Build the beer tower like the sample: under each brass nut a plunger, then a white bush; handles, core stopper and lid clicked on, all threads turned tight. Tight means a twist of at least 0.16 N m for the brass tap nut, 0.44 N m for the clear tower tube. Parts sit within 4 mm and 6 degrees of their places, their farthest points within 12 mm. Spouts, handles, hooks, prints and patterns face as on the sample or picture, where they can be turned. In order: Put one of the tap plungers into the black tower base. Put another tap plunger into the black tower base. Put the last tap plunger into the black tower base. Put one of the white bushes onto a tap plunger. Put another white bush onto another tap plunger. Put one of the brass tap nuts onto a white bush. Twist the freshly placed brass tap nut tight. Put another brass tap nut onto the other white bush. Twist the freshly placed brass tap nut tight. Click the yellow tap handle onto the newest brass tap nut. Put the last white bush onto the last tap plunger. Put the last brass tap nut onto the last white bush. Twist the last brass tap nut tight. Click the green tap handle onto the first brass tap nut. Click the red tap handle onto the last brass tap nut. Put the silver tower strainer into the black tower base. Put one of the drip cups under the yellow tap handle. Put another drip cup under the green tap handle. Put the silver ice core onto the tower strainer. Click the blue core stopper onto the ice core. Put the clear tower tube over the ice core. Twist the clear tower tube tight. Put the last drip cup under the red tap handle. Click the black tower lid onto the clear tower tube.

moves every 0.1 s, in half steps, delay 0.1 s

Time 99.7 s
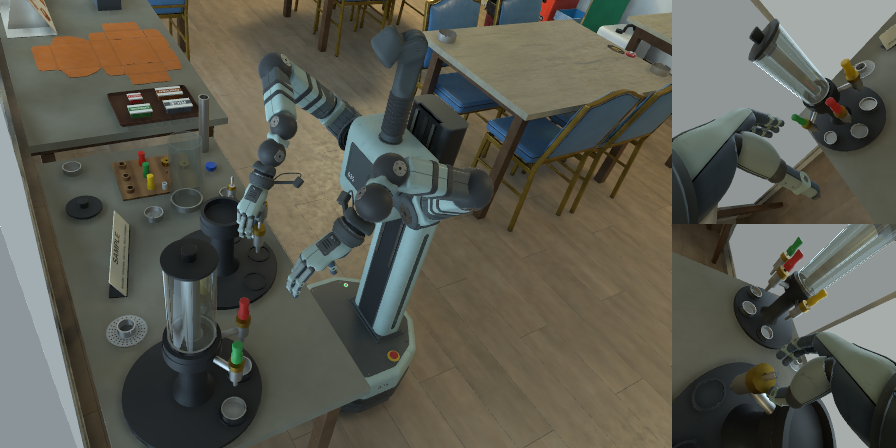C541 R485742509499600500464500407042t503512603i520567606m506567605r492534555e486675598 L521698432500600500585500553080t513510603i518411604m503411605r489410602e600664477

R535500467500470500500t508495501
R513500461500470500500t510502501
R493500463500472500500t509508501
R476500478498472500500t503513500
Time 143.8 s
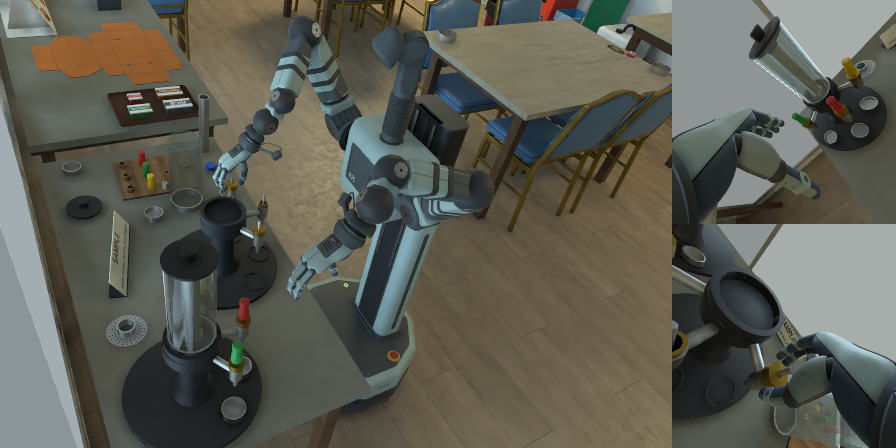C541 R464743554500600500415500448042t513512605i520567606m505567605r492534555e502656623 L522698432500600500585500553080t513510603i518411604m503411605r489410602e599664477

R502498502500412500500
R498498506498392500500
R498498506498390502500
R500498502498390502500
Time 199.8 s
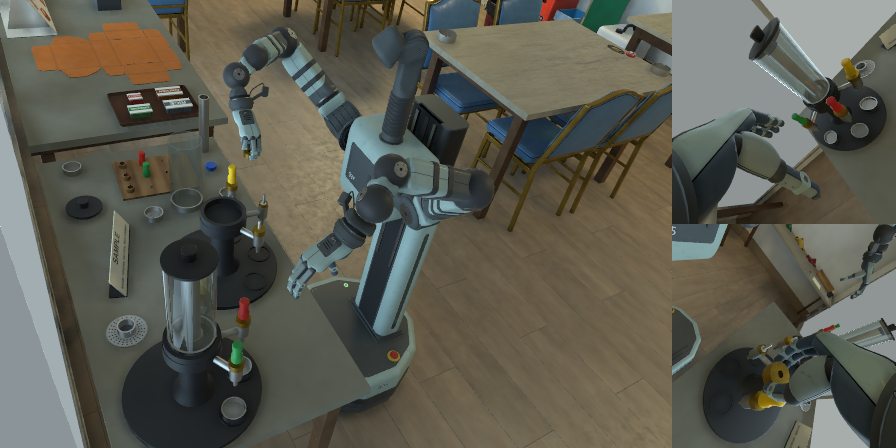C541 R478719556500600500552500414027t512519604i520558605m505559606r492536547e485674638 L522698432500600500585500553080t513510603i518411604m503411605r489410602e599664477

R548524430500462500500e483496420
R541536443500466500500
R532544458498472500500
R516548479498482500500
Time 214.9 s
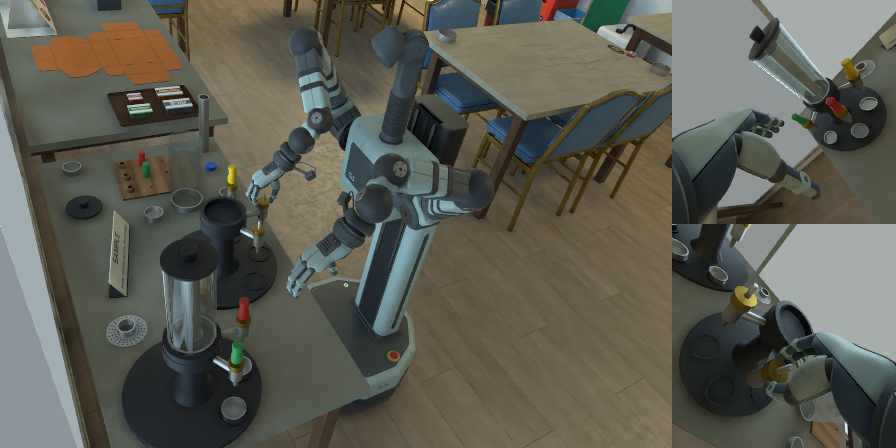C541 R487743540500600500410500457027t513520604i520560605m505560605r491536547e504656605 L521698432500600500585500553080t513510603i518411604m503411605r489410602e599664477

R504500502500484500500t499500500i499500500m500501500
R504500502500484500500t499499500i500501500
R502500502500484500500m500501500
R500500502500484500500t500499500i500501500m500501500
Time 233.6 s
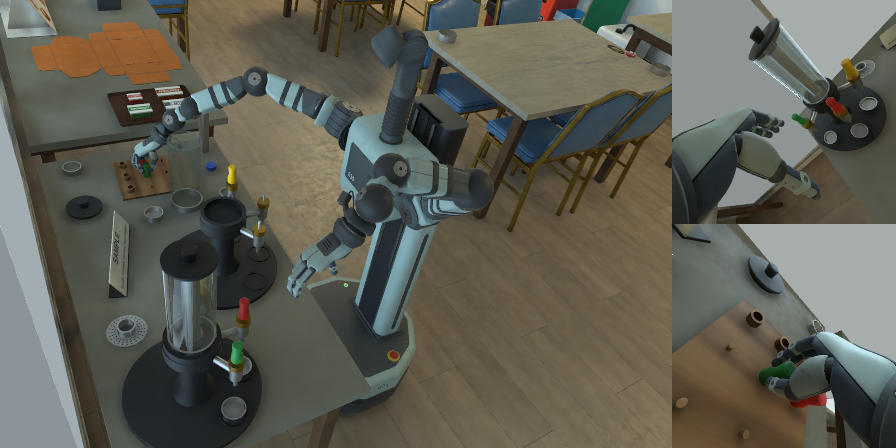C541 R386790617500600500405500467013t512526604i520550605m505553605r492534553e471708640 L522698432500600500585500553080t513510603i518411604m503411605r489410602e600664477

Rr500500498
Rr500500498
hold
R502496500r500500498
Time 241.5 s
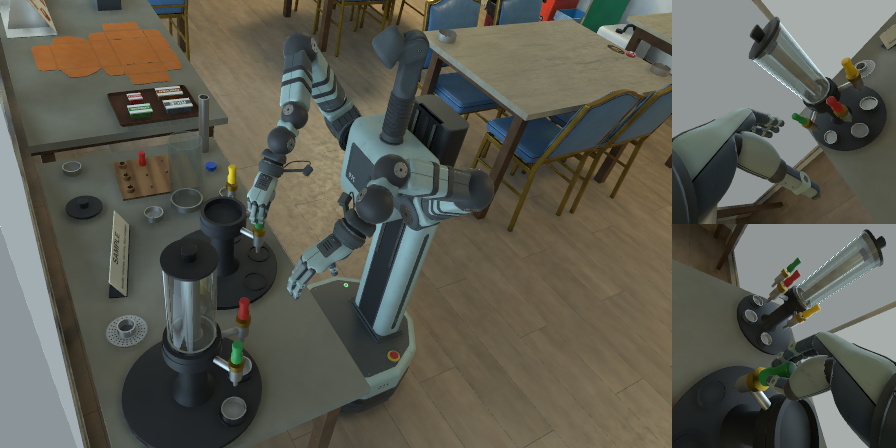C541 R488734512497600498464497407011t513528604i519549605m505553605r492537547e501659602 L522698432500600500585500553080t513510603i518411604m503411605r489410602e599664477

R501498506
R499494506
hold
hold
hold
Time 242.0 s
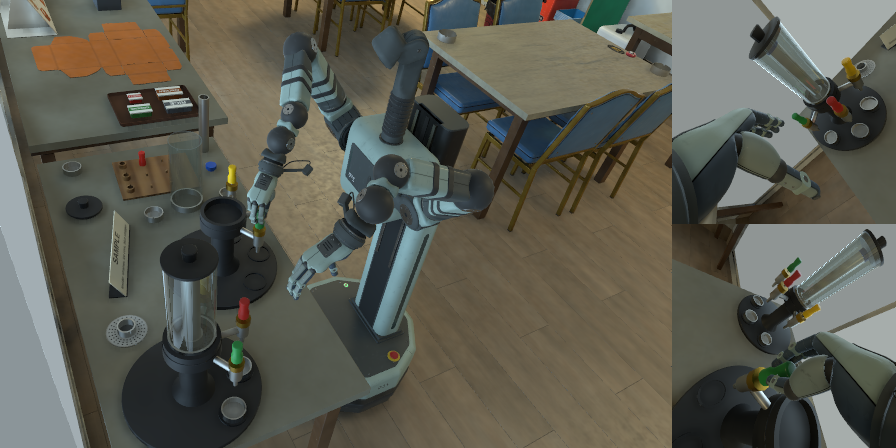C541 R488734512497600498464497407011t513528604i519550605m505553605r492537547e501659602 L522698432500600500585500553080t513510603i518411604m503411605r489410602e599664477

Rt501509497i499494498m500494498
Rt500499500i500499500m500499500
Ri500501500m500501500
R502496504t500499500
Rt500499500i499500500m500501500
Ri499500500m500501500
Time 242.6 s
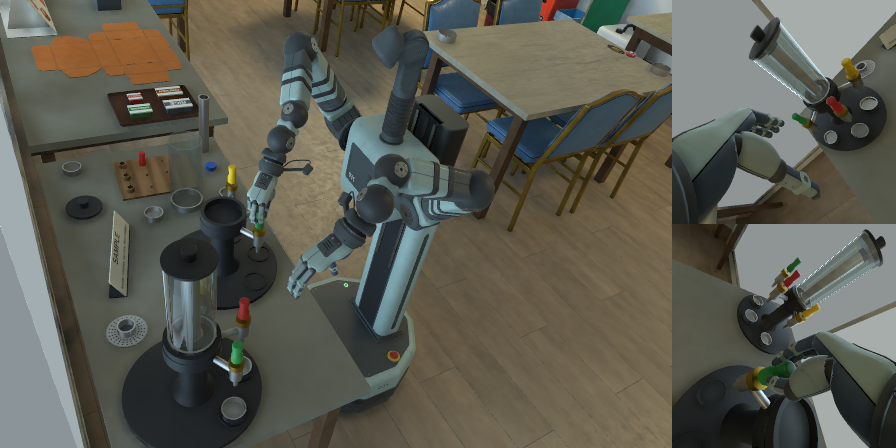C541 R488733512497600498464497407015t514527604i519553606m505555606r492537547e501659602 L522698432500600500585500553080t513510603i518411604m503411605r489410602e599664477

Rt500495500i499504499m500505499
Rt499492500i500510499m500509499r500499504
Rt499492500i500511498m500507499
Ri501506500m500502500r500499504
Ri501501500r500499504
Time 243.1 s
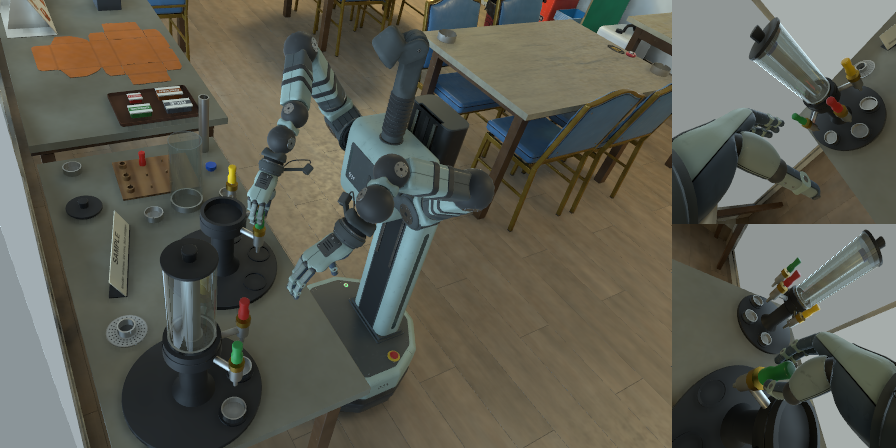C541 R488733512497600498464497407030t513519604i519562605m505563605r492536550e501659602 L522698432500600500585500553080t513510603i518411604m503411605r489410602e599664477

Rr500499504
hold
Rr500499502
R500488502
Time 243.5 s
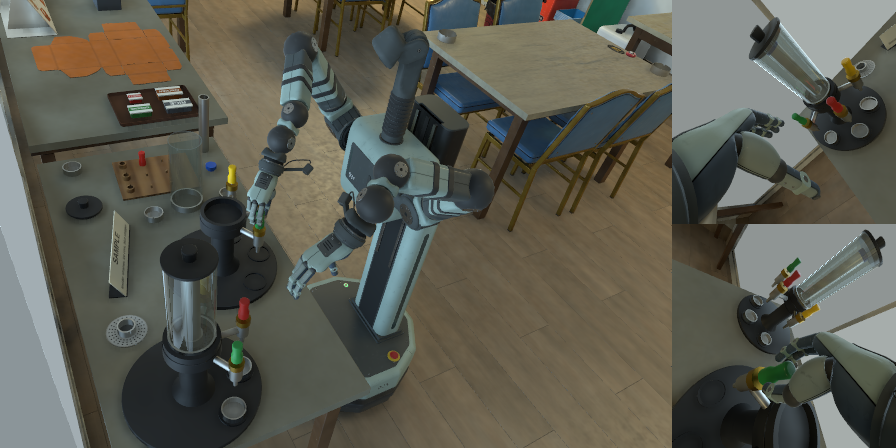C541 R488733512497600498464497407031t512518604i520562605m505561605r492535554e501659602 L522698432500600500585500553080t513510603i518411604m503411605r489410602e599664477

R500468504
R502454504t500498500i500501500m500501500r500500501
R502450504
R491456511500502500500
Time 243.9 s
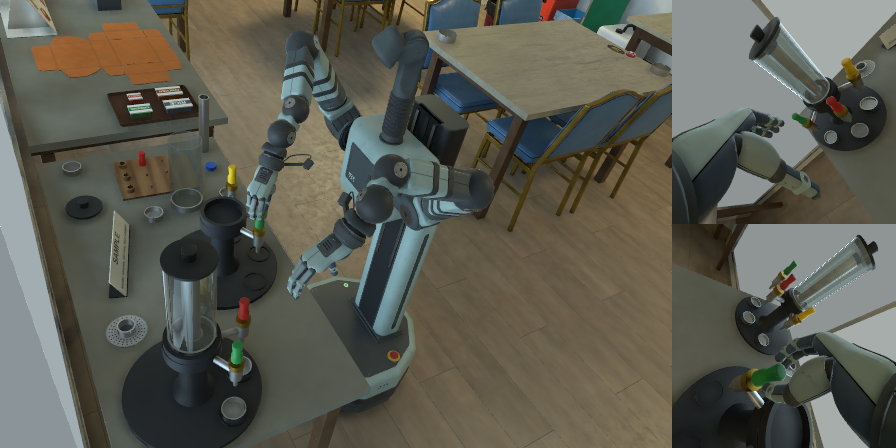C541 R488727512497600498464497407032t512517604i520562605m505562605r492534555e504657604 L522698432500600500585500553080t513510603i518411604m503411605r489410602e599664477

R474468524500510500500m500501500
R452480544500516500500
R434482565500520500500
R423484576500522500500
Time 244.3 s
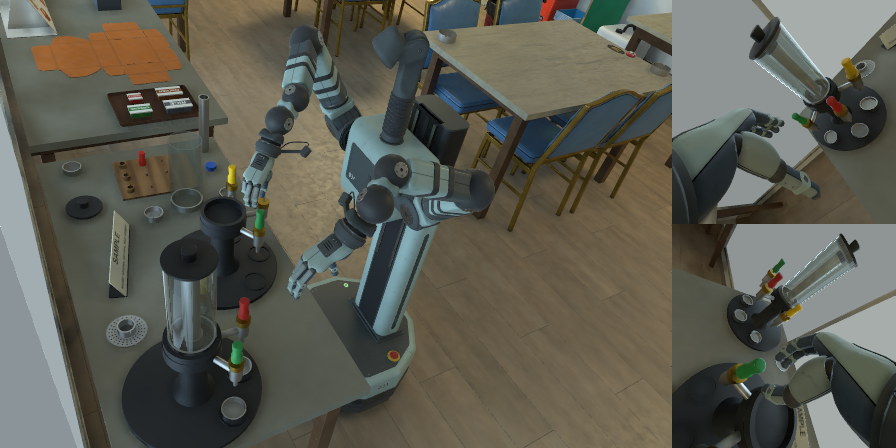C541 R481721518497600498457497410034t512516604i520562605m505563605r492534556e504656612 L522698432500600500585500553080t513510603i518411604m503411605r489410602e599664477

R421486580500522500500e481508555
R419490580500520500500
R419494580500520500500
R419496582500520500500
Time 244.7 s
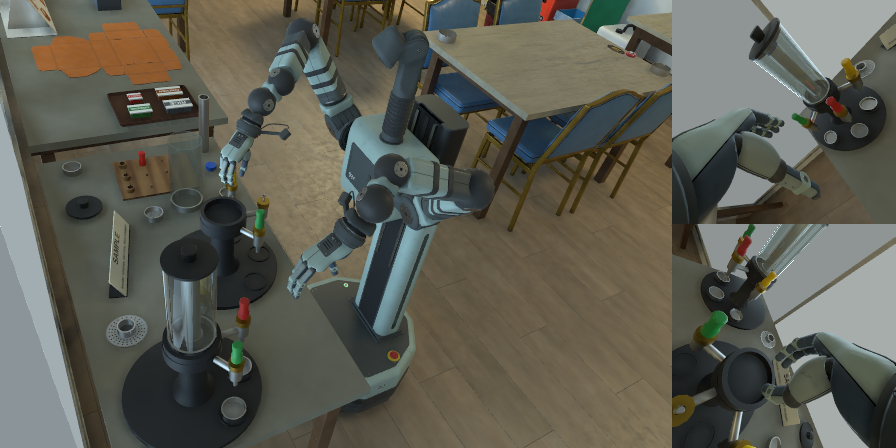C541 R464718535497600499444497417034t512516604i520562605m505563605r492534556e500657623 L522698432500600500585500553080t513510603i518411604m503411605r489410602e599664477

R421496582500520500500
R423500582500518500500
R423504582502518500500
R423506584502518500500
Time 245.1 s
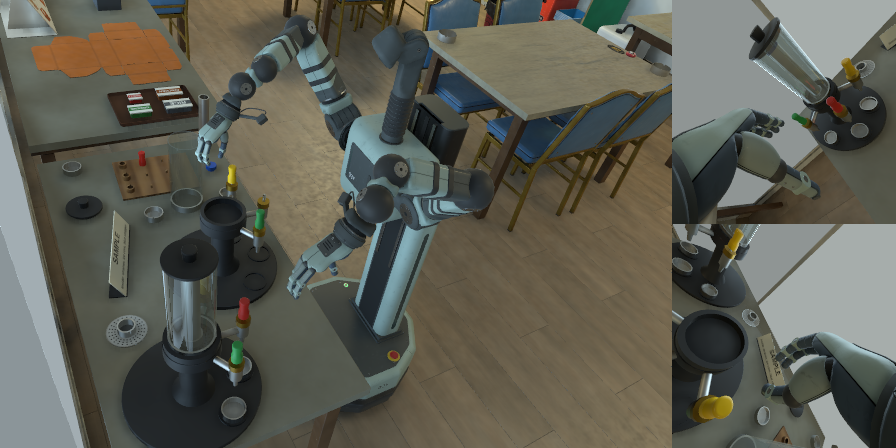C541 R448718552498600499433498426034t512516604i520562605m505563605r492534556e498660633 L522698432500600500585500553080t513510603i518411604m503411605r489410602e599664477

R423508582500518500500
R425512582500518500500
R425514582500518500500
R425518582500520500500e478526522
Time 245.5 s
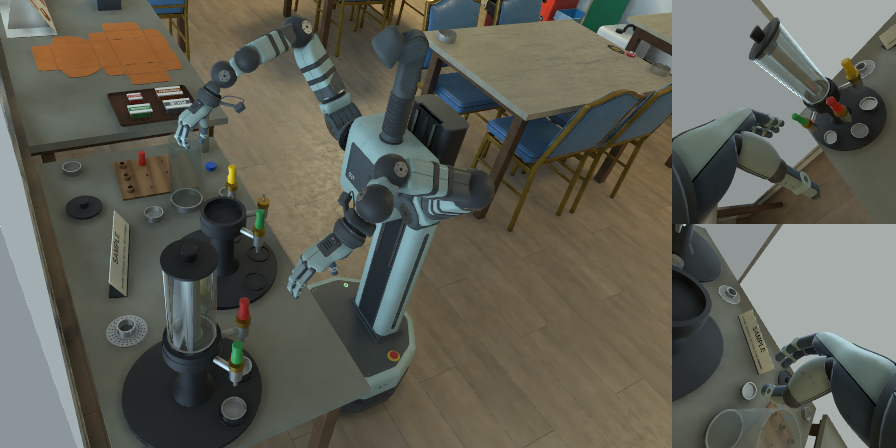C541 R432721569498600500424499435034t512516604i520562605m505563605r492534556e496664639 L522698432500600500585500553080t513510603i518411604m503411605r489410602e599664477

R427520582500518500500
R429526582500518500500
R429528580500518500500
R431532581500518500500
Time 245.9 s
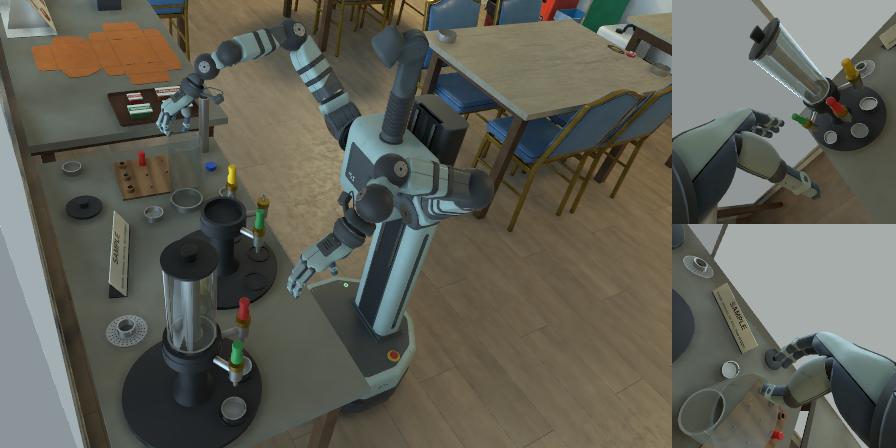C541 R416726586499600500416499446034t512516604i520562605m505563605r492534556e492669643 L521698432500600500585500553080t513510603i518411604m503411605r489410602e599664477

R431534581500518500500
R433540581500518500500
R435544579500518500500
R437550577500518500500
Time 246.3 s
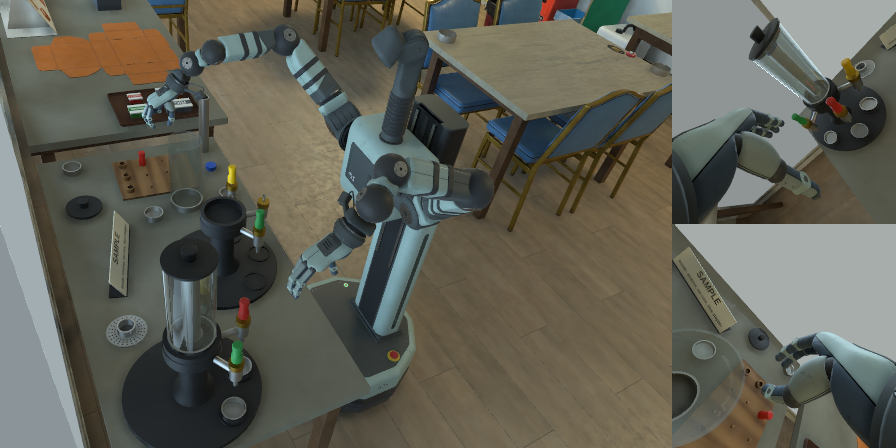C541 R402734603499600500410500457034t512516604i520562605m505563605r492534556e486676644 L522698432500600500585500553080t513510603i518411604m503411605r489410602e600664477

R440554575500518500500
R442560571500518500500
R446568568500518500500
R451576562500518502500
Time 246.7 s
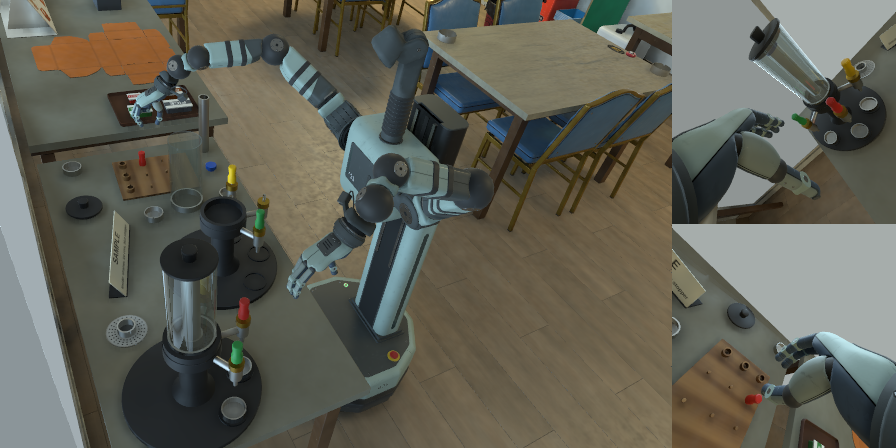C541 R389746619500600500405500469034t512516604i520562605m505563605r492534556e479686642 L521698432500600500585500553080t513510603i518411604m503411605r489410602e600664477

R457584557498518502500
R466590545498516500500
R475596536500514500500
R484588523500510500500
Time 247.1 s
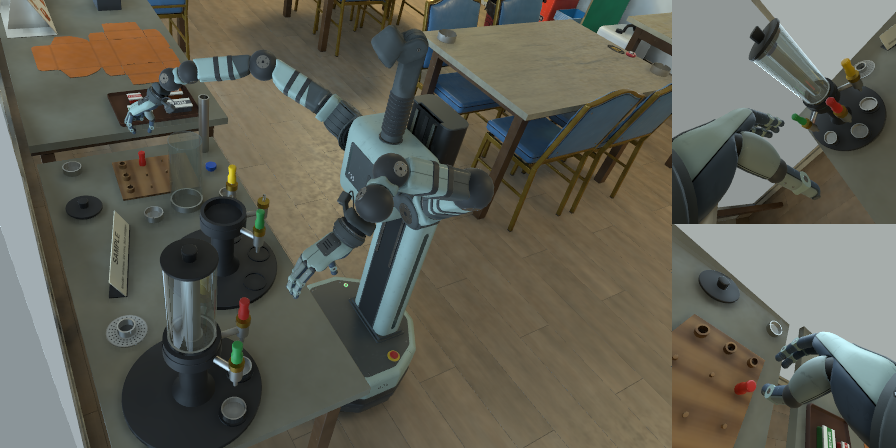C541 R380764630501600500402501481034t512516604i520562605m505563605r492534556e473700640 L521698432500600500585500553080t513510603i518411604m503411605r489410602e600664477

R495570512
R502544504
R504518500500500502500
hold
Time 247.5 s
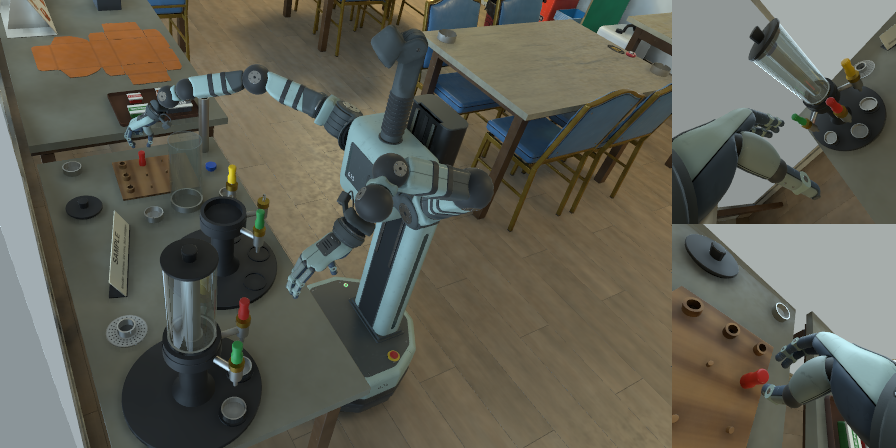C541 R379778632501600500401501484034t512516604i520562605m505563605r492534556e471706639 L521698432500600500585500553080t513510603i518411604m503411605r489410602e600664477

R502496498
hold
hold
hold
hold
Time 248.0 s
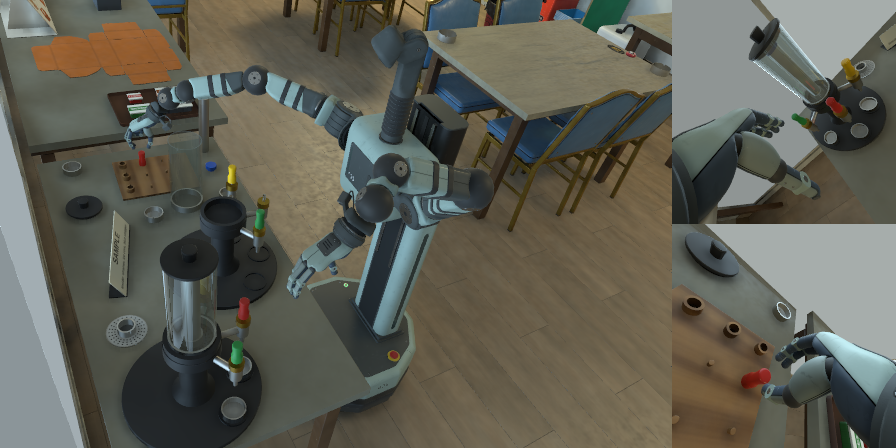C541 R379778632500600500401500484034t512516604i520562605m505563605r492534556e471706639 L521698432500600500585500553080t513510603i518411604m503411605r489410602e600664477

R504496498
R504496496
hold
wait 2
R504512500
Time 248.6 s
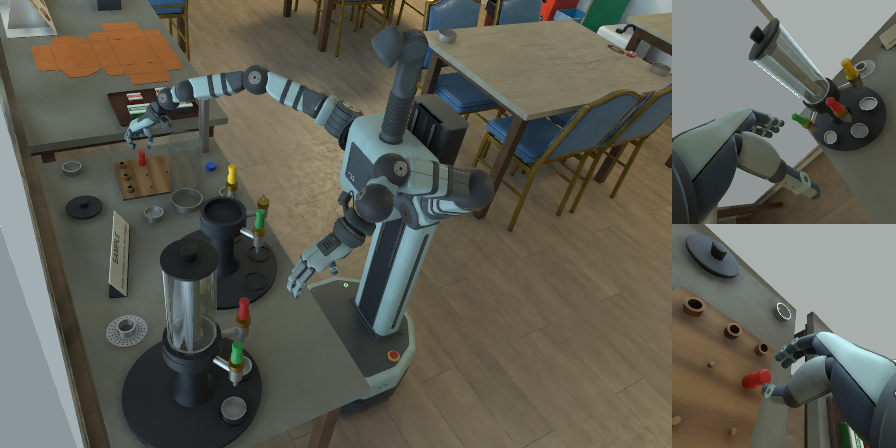C541 R379777632500600500401500484034t512516604i520562605m505563605r492534556e471706639 L521698432500600500585500553080t513510603i518411604m503411605r489410602e600664477

R504528498
R502540500
R502540500
R502538500
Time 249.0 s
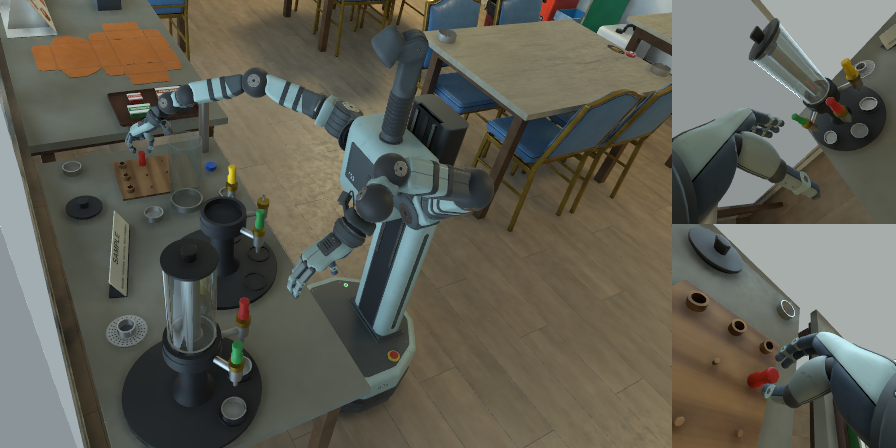C541 R379784631500600500401500484034t512516604i520562605m505563605r492534556e470711638 L521698432500600500585500553080t513510603i518411604m503411605r489410602e600664477

R502530500
R502516500
R504506500
hold
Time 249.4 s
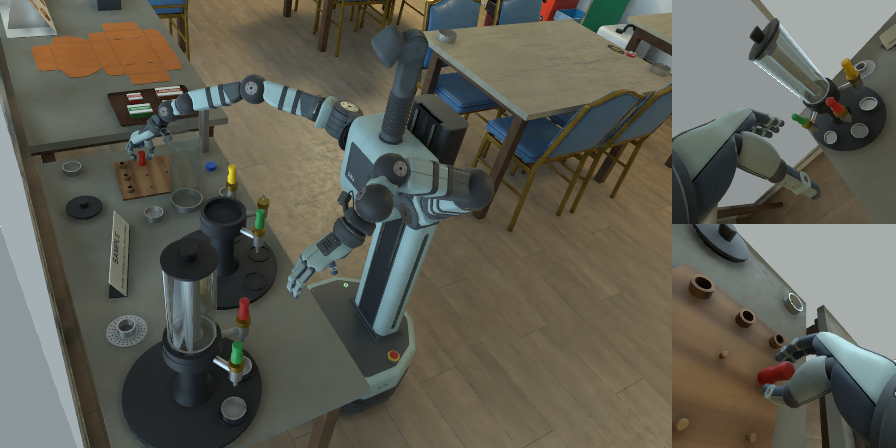C541 R379789631500600500401500484034t512516604i520562605m505563605r492534556e469714638 L521698432500600500585500553080t513510603i518411604m503411605r489410602e600664477

Rt500501500i500499500m500498500
Rt500504500i500496500m500495500
hold
Rt500504500i500496500m500495500
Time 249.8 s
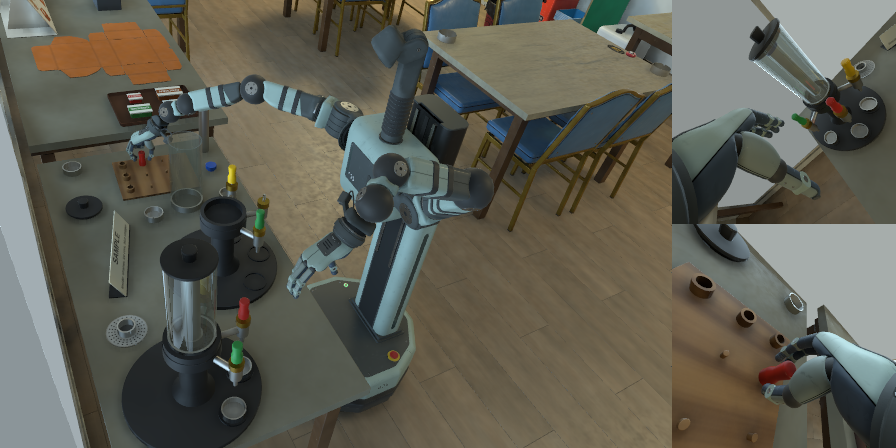C541 R379789631500600500401500484030t512518604i520560605m505560605r492534556e469714638 L521698432500600500585500553080t513510603i518411604m503411605r489410602e600664477

Rt500503500i500496500m500495500
Rt500503500i500496500m500495500
Rt500503500i500496500m500495500
Rt500503500i500496500m500495500
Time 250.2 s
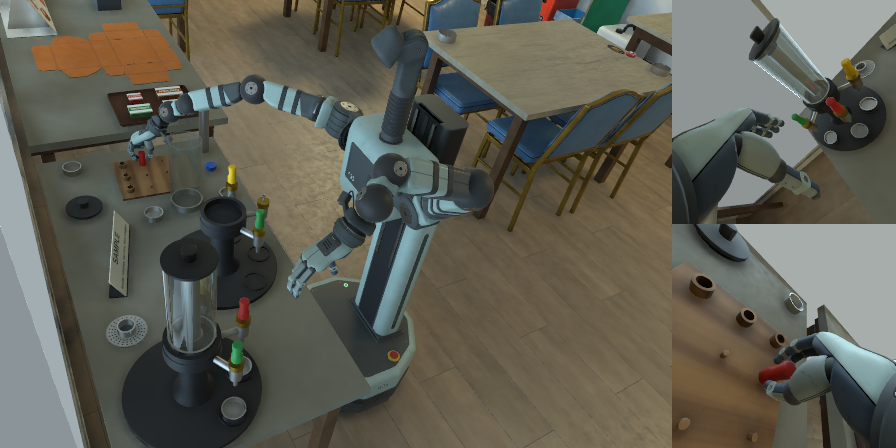C541 R379789631500600500401500484021t513522604i520556605m505554605r492534556e469714638 L521698432500600500585500553080t513510603i518411604m503411605r489410602e600664477

Rt500503500i500496500m500495500
Rt500503501i500496501m500499500
Rt500501500i500496500m500500499
Rt500499500i500495500
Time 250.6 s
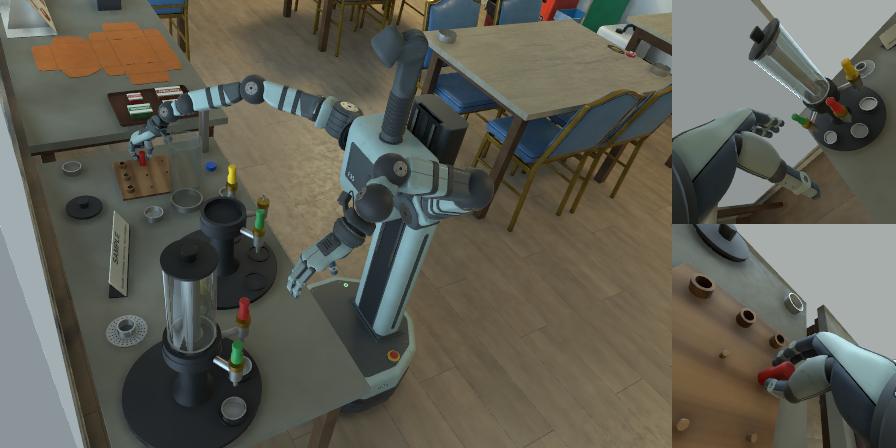C541 R379789631500600500401500484015t513523605i520551606m505552606r492534556e469714638 L521698432500600500585500553080t513510603i518411604m503411605r489410602e600664477

Rt500504499i499499499m500496499r500500499
R502500500t501509498i499498499m500494499r500500497
Rt501507498i499500499m500496499
Rt501507498i500499499
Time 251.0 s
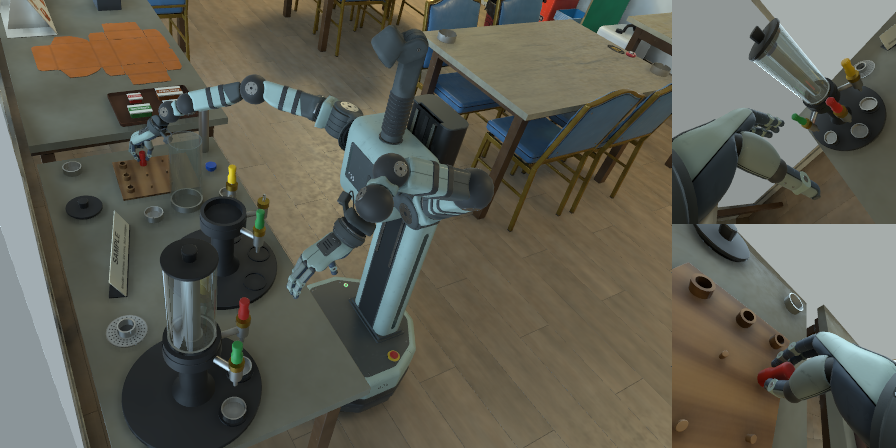C541 R379789631500600500401500484014t513524604i520550605m505551605r492534554e469714638 L522698432500600500585500553080t513510603i518411604m503411605r489410602e600664477

Rt500507498i500498499m500496498r500500498
Rt500508498m500495498r500500498
Rr500500498
R504496500t500509498i499497499m500494498r500500498
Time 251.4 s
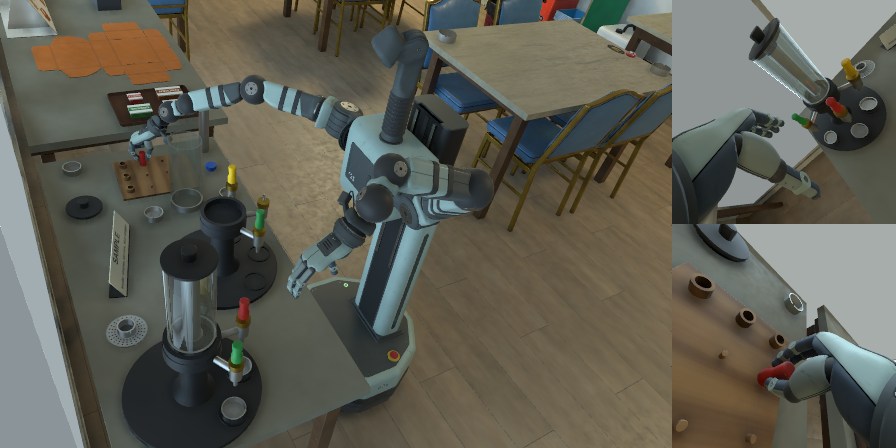C541 R379789631500600500401500484014t513524604i520550605m506551605r492534551e469714637 L522698432500600500585500553080t513510603i518411604m503411605r489410602e600664477

R504482500t500510497r500500498
R502460500t500508498r500500498
R504430496500498500500t500507498r500501498
R511410493500496500500
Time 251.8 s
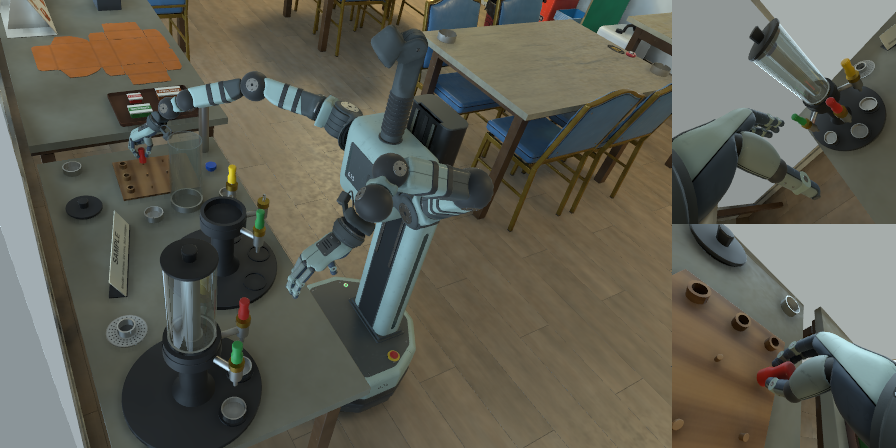C541 R379782631500600500401500484013t513525604i520550605m506551606r492534549e470709639 L521698432500600500585500553080t513510603i518411604m503411605r489410602e600664477

R519394486500492500500i500498499m499494497e519438518
R528390478500486500500r500501499e524434520
R537392469500482500500
R543396461502480500500
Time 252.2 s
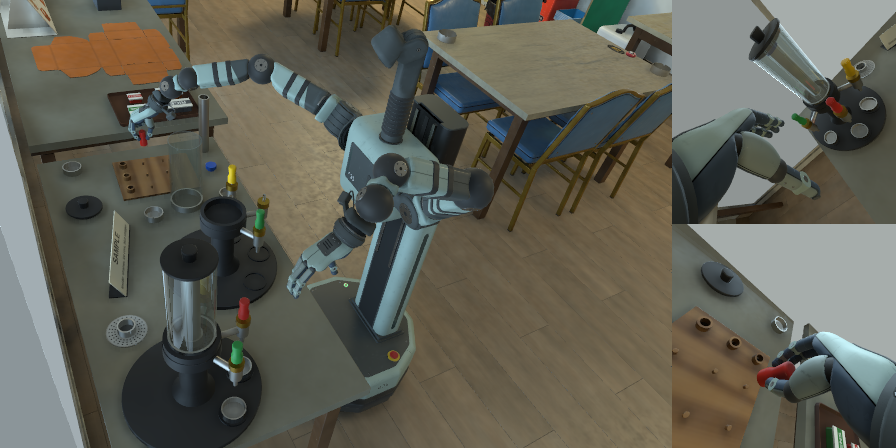C541 R384761627500600499403500475013t513525604i520550604m505551605r492536548e476694643 L521698432500600500585500553080t513510603i518411604m503411605r489410602e600664477

R552404454502478500500
R558410449500478500500
R565414445500478500500
R567422443500478500500
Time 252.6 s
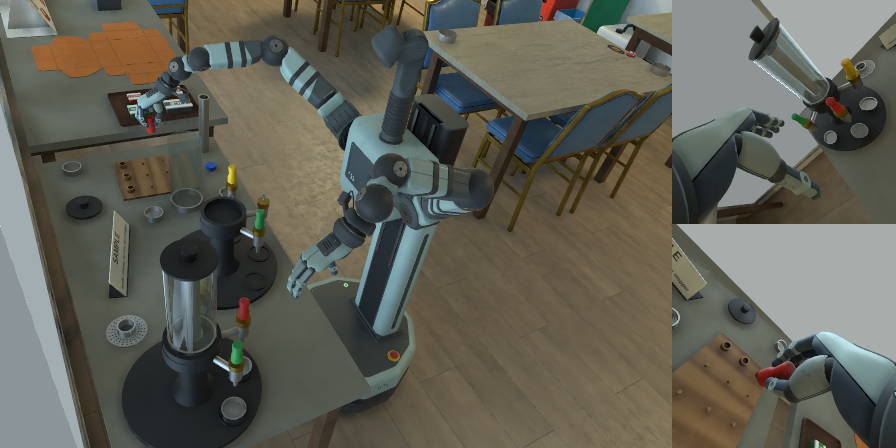C541 R395742616500600500408500460013t513525604i520550604m505551605r492536547e484681647 L521698432500600500585500553080t513510603i518411604m503411605r489410602e600664477

R571428438500476500500
R576436436500476498500
R578442434500476498500
R580446432500476500500e530472504
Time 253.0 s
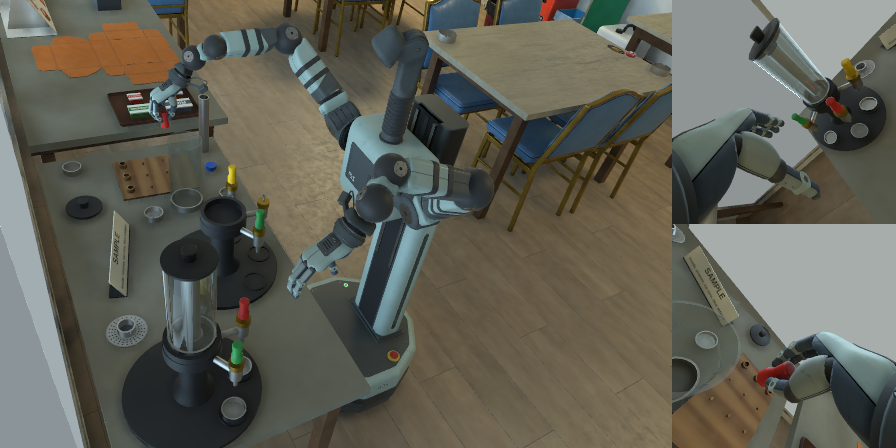C541 R410728602500600500417500445013t513525604i520550604m505551605r492536547e492672649 L521698432500600500585500553080t513510603i518411604m503411605r489410602e599664477

R582452433500478500500e528478504
R584456433500476500500i500499500m500493497
R586462431500476500500t501508498
R588466431500476498500t501509498i500498500m500492496
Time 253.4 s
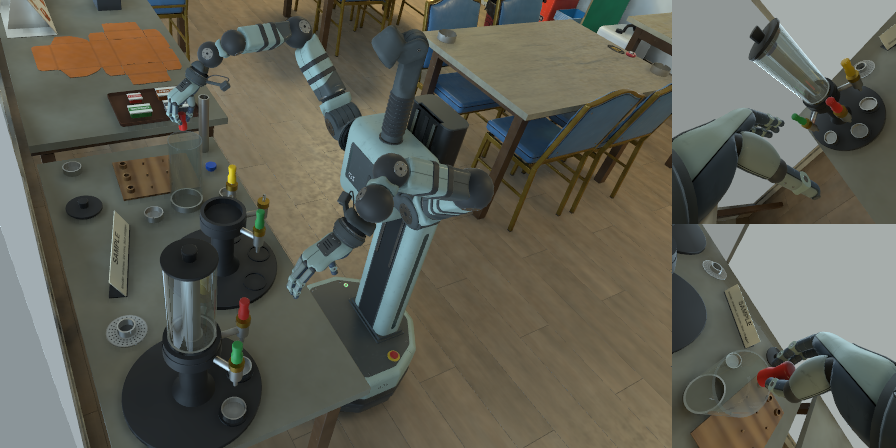C541 R427719588499600500427500432013t513525604i520550605m505551605r492536547e499667649 L522698432500600500585500553080t513510603i518411604m503411605r489410602e599664477

R590472429500476498500t501508498m499493497
R590476429500476500500t500509498m499492497e509490493
R590482429500476500500t500508498i499499500e492504495
R590486429498476500500t500509497i499498499m500492496e478512494
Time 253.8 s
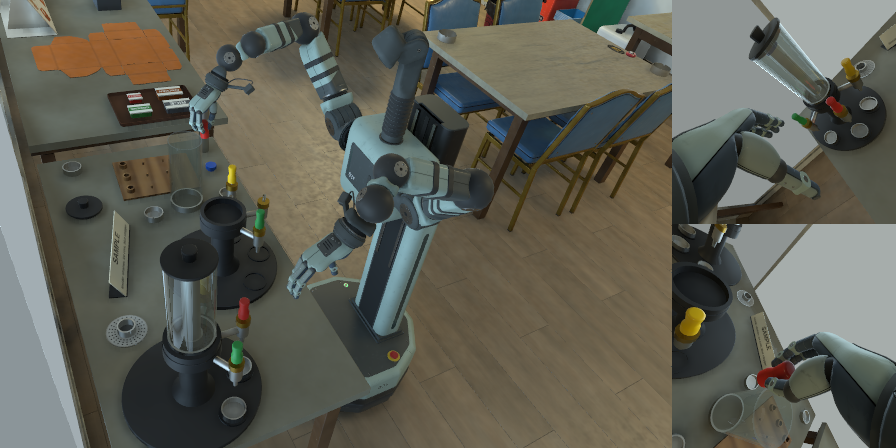C541 R445714572499600501440500420013t513525604i520550605m505550606r492536547e501665648 L522698432500600500585500553080t513510603i518411604m503411605r489410602e599664477

R590492431498474498500t500510497i499497499e473512488
R592496433500474498500e478506478
R592502431500474500500e486496471
R592508431500474500500i500498500e493490465
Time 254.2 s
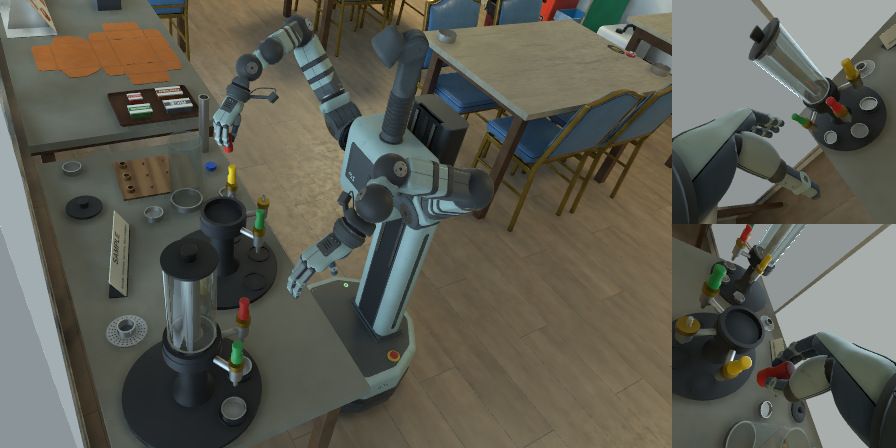C541 R464713557500600500456500410013t513525604i520550605m505550605r492536547e497666645 L521698432500600500585500553080t513510603i518411604m503411605r489410602e599664477

R594516432500474500500t500508498i500499500r500501499
R592526435500472498500t499507499m500493497
R579540444498472498500
R566552455498476500500m500494497
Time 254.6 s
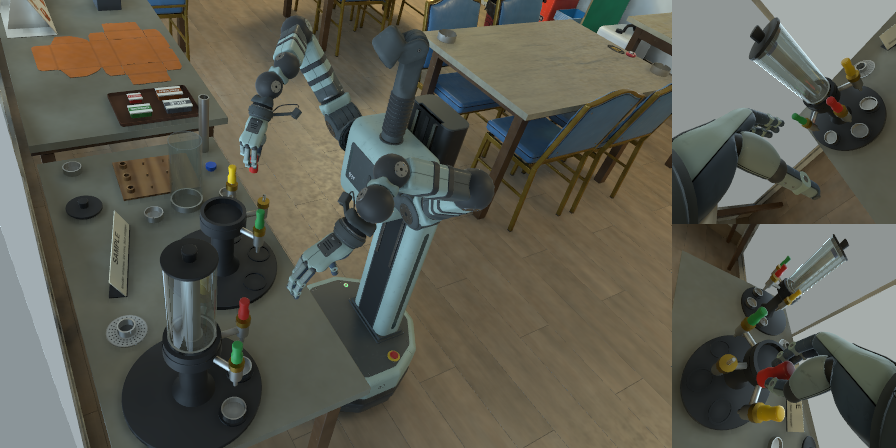C541 R482719543500600501474500403013t513524604i520550605m506550605r492537547e496663636 L522698432500600500585500553080t513510603i518411604m503411605r489410602e599664477

R540552475498484500500t500509498m499493497
R517542491t500507498m499494497
R502524500
hold
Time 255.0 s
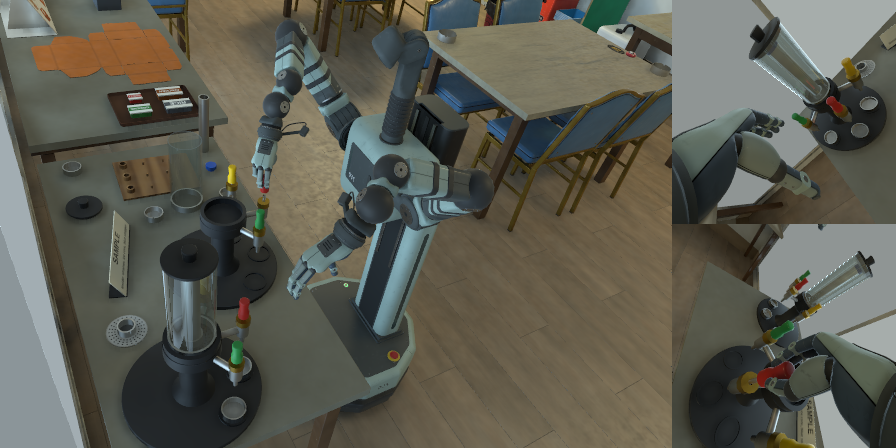C541 R487728539500600500481500402013t513525604i520550605m505550605r492537547e493665632 L522698432500600500585500553080t513510603i518411604m503411605r489410602e599664477

hold
R502498504
hold
R500502504496500496500
R498506504495500494500
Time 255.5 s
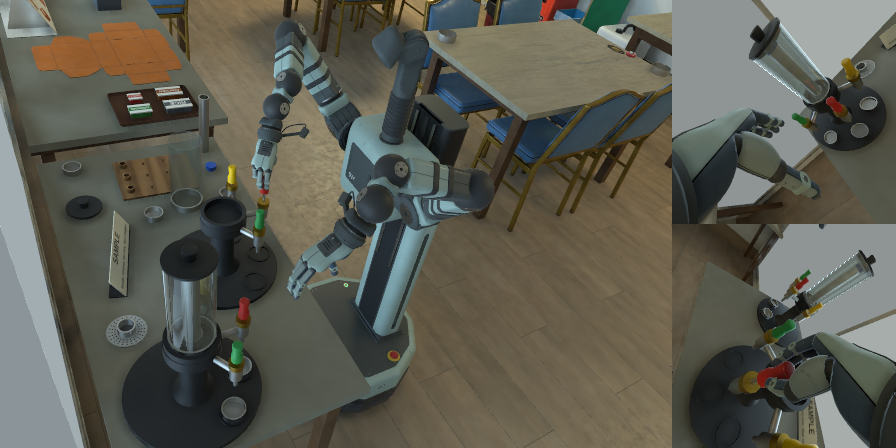C541 R488728539501600499481499402013t513525604i520550605m505550605r492537547e492665633 L522698432500600500585500553080t513510603i518411604m503411605r489410602e599664477

R498508504
R500508502
R502508502
R504508502
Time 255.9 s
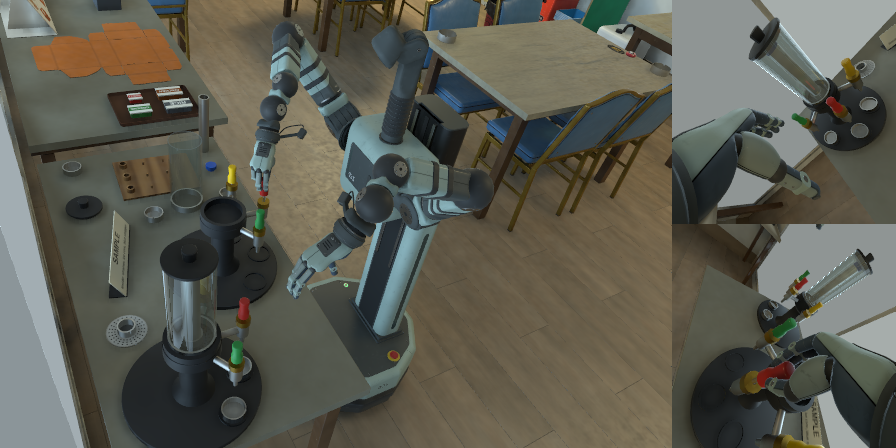C541 R487730539503600497481498402013t513525604i520550605m505550605r492537547e491667633 L522698432500600500585500553080t513510603i518411604m503411605r489410602e599664477

R502506502
R500506502
R500504502
hold
